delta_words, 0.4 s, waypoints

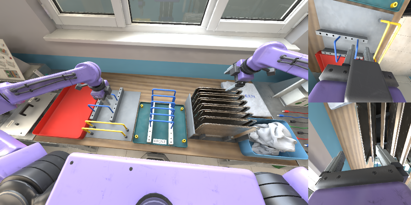R 410 416 400, 3 95 31, -9 31 -95, 94. L -263 497 325, 1 100 0, -9 0 -100, 30. Base. Head 5 58. Camera 1531, 0 85 53, 100 0 0

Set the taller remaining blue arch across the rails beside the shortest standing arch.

R right 0 L left 98 down 19 away 14 tipleft 1 B500500500
